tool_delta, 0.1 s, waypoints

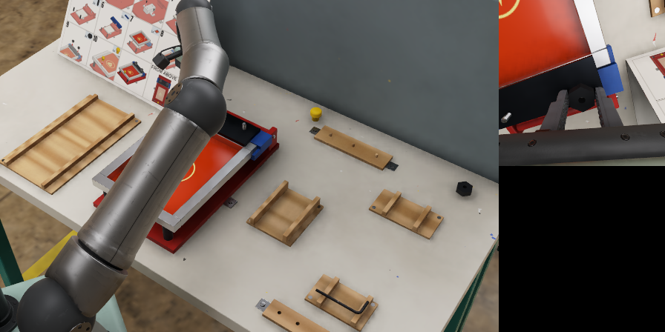R -106 1013 1212, 1 100 1, -63 0 77, 35. Base. Camera 1121, 0 71 70, 100 0 0

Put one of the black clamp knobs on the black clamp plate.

R499499501500500524490 B500500500
